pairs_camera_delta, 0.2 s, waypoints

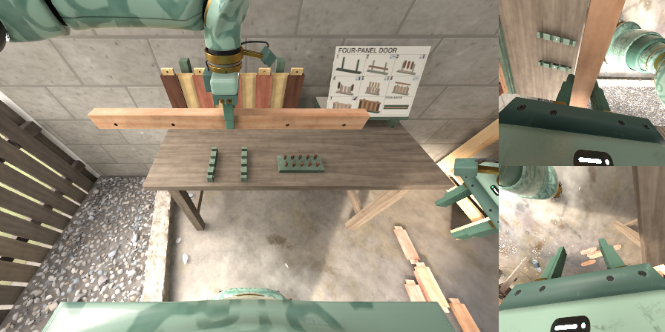R 437 111 366, 0 62 78, 20 -77 61, 62. L -47 -116 423, -1 62 78, 0 78 -62, 30. Base. Head 0 51. Camera 604, 0 -62 -78

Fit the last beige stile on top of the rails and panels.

R: position x=+0 y=+0 z=+1 | L: position x=+0 y=-1 z=+0 grip=-10 | base forward=+5 left=+1 turn_left=+0.0 | head pan=-0.2 tilt=-0.1
